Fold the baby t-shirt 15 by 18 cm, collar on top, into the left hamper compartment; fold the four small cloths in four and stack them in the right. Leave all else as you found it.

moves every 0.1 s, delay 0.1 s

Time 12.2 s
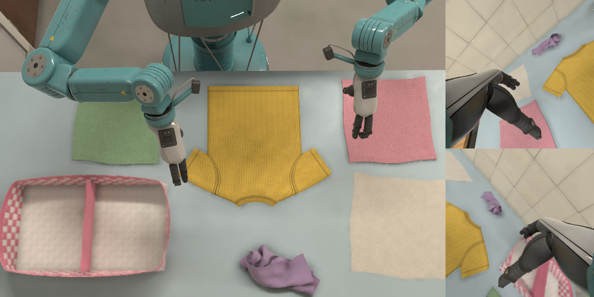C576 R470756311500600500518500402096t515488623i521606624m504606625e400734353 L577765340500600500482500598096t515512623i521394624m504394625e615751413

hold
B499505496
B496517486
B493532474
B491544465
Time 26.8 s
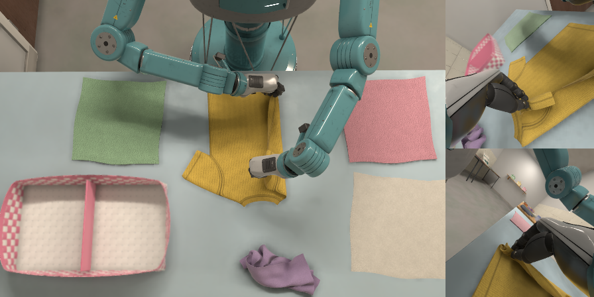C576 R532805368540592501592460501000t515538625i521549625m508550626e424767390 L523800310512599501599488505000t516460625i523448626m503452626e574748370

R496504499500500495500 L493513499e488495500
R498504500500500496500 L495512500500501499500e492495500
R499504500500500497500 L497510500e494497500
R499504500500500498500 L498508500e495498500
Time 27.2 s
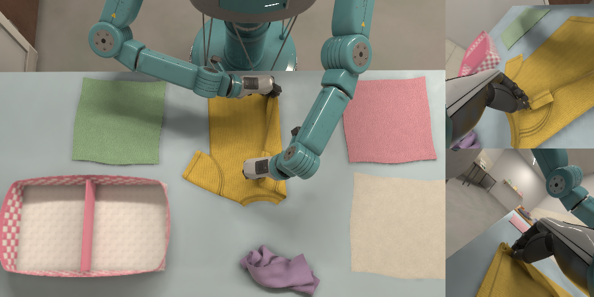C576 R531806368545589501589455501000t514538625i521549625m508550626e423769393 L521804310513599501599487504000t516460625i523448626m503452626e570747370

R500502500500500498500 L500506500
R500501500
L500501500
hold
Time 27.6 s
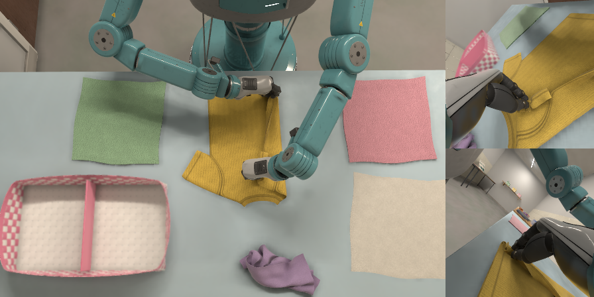C576 R531807368547588500588453501000t514538625i521549625m508550626e423770394 L521806310513599501599487504000t516460625i523448626m503452626e569746370

hold
Ri497478489 Lt503467483i496522489
Rt503523490i498488494m497495496 Lt502477489i497513493m501504496
Rt501502497i500506500m497508499 Lt500498497i499495500m500489501
Rt501487499i501520500m498516500 Lt499513500i499490499m501483501
Rt502484500i502519501m498514500 Lt499516500i500485499m501486500
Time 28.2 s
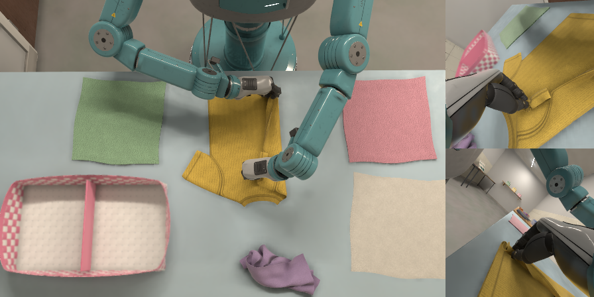C576 R531807368547588501588453501000t513538624i519551625m506552625e423770394 L521806310513599501599487504000t516459624i521446626m504450625e569746370

Rt501484501i501517500m498514501 Lt499516500m501488499
Rt500493500i500507499 Lt500507500i500493500m500494499
Ri500502499m500504500 Lt500502500
Rt500496501i500499500
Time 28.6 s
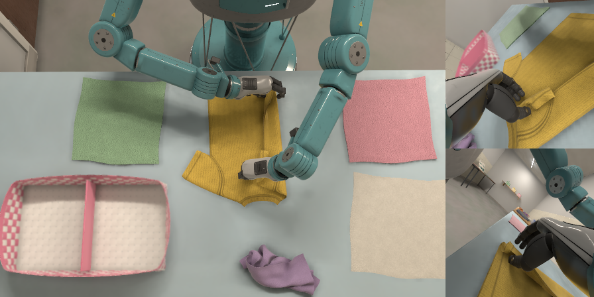C576 R531806368547588500588453501031t515525624i521571625m504570626e423770394 L521806310513599501599487504028t515475624i521432625m504433625e569746370

Lt500499500
Rt500495501
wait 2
R499501500500500502500t500495501 L499500500
R498501500500500504500 L497500500500500501500
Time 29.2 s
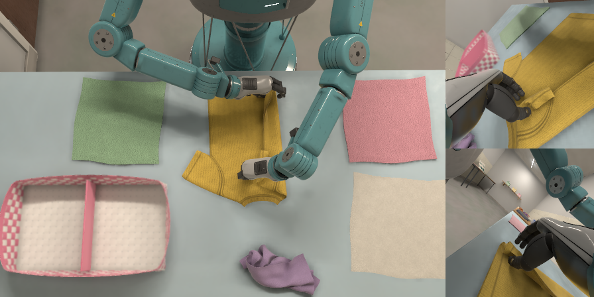C576 R531806368546589500589454501031t515525624i521570625m504570625e423769394 L521806310513599501599487504027t515474624i521432625m504432625e569746370

R496501500500500508500t500494501 L493500500499500503500
R494501501500500511500 L491500500499500504500
R493500501500500513500 L489500500500499505500e498497499
R492499500500501514500 L487499500500499505500
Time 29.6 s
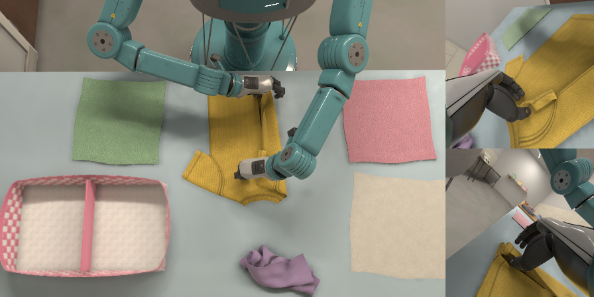C576 R529806368535594500594465501033t515522625i521570625m504570625e423767391 L518806310509600500600491504027t515474624i521432625m504432625e568747370

R491499500500501515500e504485486 L487499500499499505500
R490499499500501514500t501500500 L485499501500499505500
R490498499500500513500t500503500 L486499500500499504500
R489498500500500511500 L486498500e492493501
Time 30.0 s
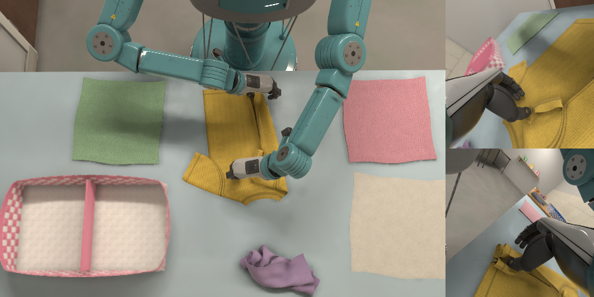C576 R523806368512599500599488500035t515520625i521570625m504570625e425760385 L511806310501600500600499506027t515474624i521432625m504432625e565746370

R488496500500500508500t500503499 L486496501499499501500e494492499
R486493499500500507500 L487493501e497493499
R484490499500500505500t500501500 L488489503500499500500e503495498
R481489497500500504500 L491488505e509497497
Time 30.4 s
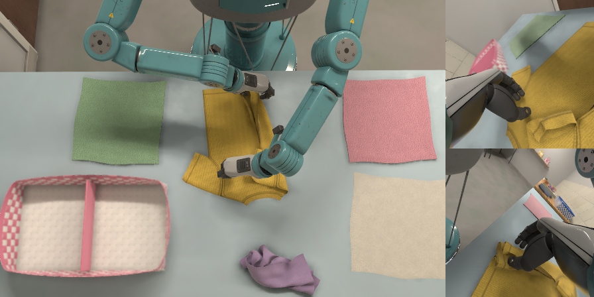C576 R517804368502600500600498500032t515523624i521570625m504570625e423756383 L505803311501600500600499507027t515474624i521432625m504432625e564743370

R476487494 L496487507500499500500
R471486490500501500500 L499486511
R465485485500502500500 L501485516
R461484480500503500500 L501484520
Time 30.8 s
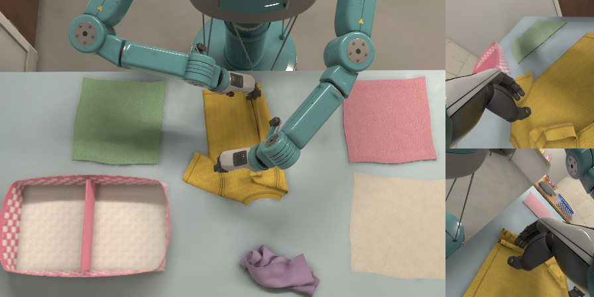C576 R505798363500600500600500498032t515523625i521570625m504570625e414750387 L504797315501600499600499508027t515474624i521432625m504432625e574743368

R457483476501504500500 L501484523
R455483474501504500500 L501484525
R456483473500505501500 L501484526
R458484473500505501500 L502485525
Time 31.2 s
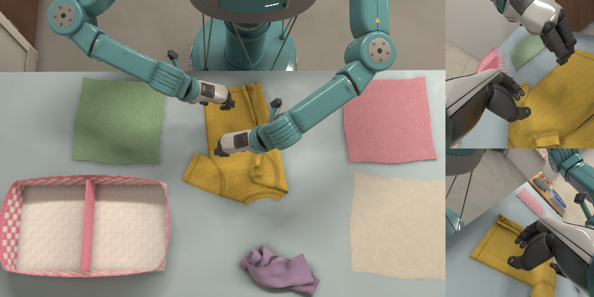C576 R486790353500600500600500492032t515523625i521570625m504570625e404744394 L504790326501600499600499508027t515474624i521432625m504432625e585742368

R462486475500504500500e488486509 L502488523
R468488479500503500500 L501490519
R477491485500503501500 L500492514
R485495490 L501495509e506495500
